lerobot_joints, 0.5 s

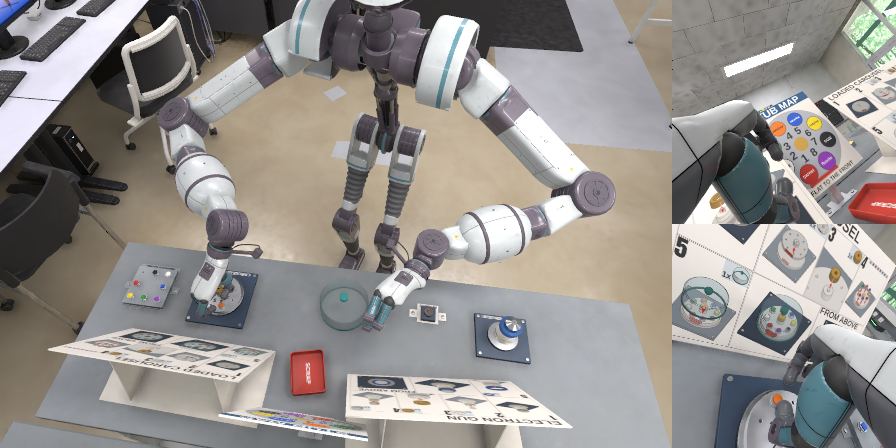R joints 75 45 -70 105 29 -76 71, 761 -184 50, 5 -2 -100, 98 -19 5, 12, tips 25 35 133, 28 80 135, 9 55 81. L joints 40 64 -44 125 -28 -40 88, 702 249 174, 76 -13 -64, -63 12 -77, 14, tips 24 -34 133, 26 -83 136, 9 -54 93. Torso joints 513. Camera 1059 344 1104, -53 -26 -81, -42 91 -2
{"right_j1.pos": 74.6, "right_j2.pos": 44.7, "right_j3.pos": -70.2, "right_j4.pos": 104.6, "right_j5.pos": 28.6, "right_j6.pos": -76.5, "right_j7.pos": 70.5, "right_grip.pos": 10, "right_thumb_x.pos": 24.8, "right_thumb_y.pos": 35.1, "right_thumb_z.pos": 132.7, "right_index_x.pos": 27.7, "right_index_y.pos": 80.2, "right_index_z.pos": 134.9, "right_middle_x.pos": 8.8, "right_middle_y.pos": 55.2, "right_middle_z.pos": 80.9, "left_j1.pos": 40.4, "left_j2.pos": 63.8, "left_j3.pos": -44.3, "left_j4.pos": 124.7, "left_j5.pos": -27.9, "left_j6.pos": -39.9, "left_j7.pos": 88.3, "left_grip.pos": 12, "left_thumb_x.pos": 24.2, "left_thumb_y.pos": -33.7, "left_thumb_z.pos": 133.1, "left_index_x.pos": 25.6, "left_index_y.pos": -82.5, "left_index_z.pos": 135.5, "left_middle_x.pos": 8.8, "left_middle_y.pos": -54.5, "left_middle_z.pos": 93.2, "t1.pos": 513.3}

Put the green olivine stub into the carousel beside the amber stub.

{"right_j1.pos": 76.8, "right_j2.pos": 53.4, "right_j3.pos": -69.0, "right_j4.pos": 98.9, "right_j5.pos": 39.2, "right_j6.pos": -62.2, "right_j7.pos": 54.3, "right_grip.pos": 11, "right_thumb_x.pos": 23.8, "right_thumb_y.pos": 35.4, "right_thumb_z.pos": 132.8, "right_index_x.pos": 25.9, "right_index_y.pos": 81.5, "right_index_z.pos": 135.2, "right_middle_x.pos": 8.8, "right_middle_y.pos": 54.6, "right_middle_z.pos": 92.2, "left_j1.pos": 40.4, "left_j2.pos": 63.9, "left_j3.pos": -44.3, "left_j4.pos": 124.7, "left_j5.pos": -27.9, "left_j6.pos": -39.8, "left_j7.pos": 88.3, "left_grip.pos": 12, "left_thumb_x.pos": 24.4, "left_thumb_y.pos": -33.2, "left_thumb_z.pos": 133.0, "left_index_x.pos": 25.4, "left_index_y.pos": -82.5, "left_index_z.pos": 135.5, "left_middle_x.pos": 8.8, "left_middle_y.pos": -54.5, "left_middle_z.pos": 93.3, "t1.pos": 512.8}
